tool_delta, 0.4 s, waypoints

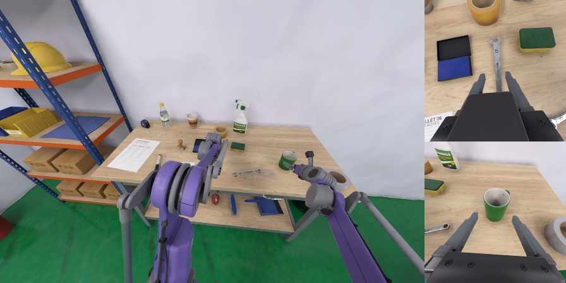R 438 577 510, 15 57 81, 98 0 -18, 80. L 34 624 667, 11 82 56, 98 1 -20, 46. Camera 682, 0 63 77, 100 0 0

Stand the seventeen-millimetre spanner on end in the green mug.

R500500500 L505506524498501501500
